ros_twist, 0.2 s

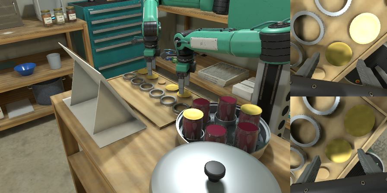R 483 -330 836, 0 0 -100, -74 -68 0, 79. L 484 -84 835, 0 0 -100, -84 -54 0, 79. Base. Camera 1136 624 1326, -47 -74 -49, -83 56 -5

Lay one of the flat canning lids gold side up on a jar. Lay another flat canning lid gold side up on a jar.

right_twist: {linear: {x: 0.004, y: 0.003, z: -0.075}, angular: {x: 0.00, y: 0.00, z: 0.00}}
right_gripper: {position: 0.079}
left_twist: {linear: {x: -0.003, y: -0.005, z: -0.074}, angular: {x: 0.00, y: 0.00, z: 0.00}}
left_gripper: {position: 0.079}
cmd_vel: {linear: {x: 0.000, y: 0.000}, angular: {z: 0.00}}
